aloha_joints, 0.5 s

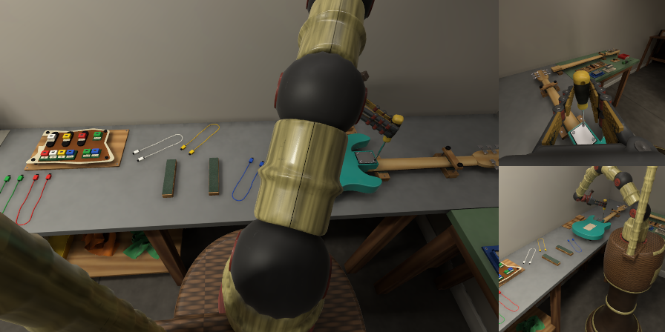R joints 20 53 15 77 -67 83 -35, 518 -449 247, -55 -77 -31, -82 57 2, 32. Torso joints 392. Base. Camera -82 58 832, 62 -7 -78, -8 -100 3
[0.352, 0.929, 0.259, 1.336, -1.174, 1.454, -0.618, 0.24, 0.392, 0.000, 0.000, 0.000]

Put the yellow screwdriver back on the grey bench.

[0.351, 0.890, 0.267, 1.371, -1.192, 1.433, -0.615, 0.00, 0.392, 0.000, 0.000, 0.000]
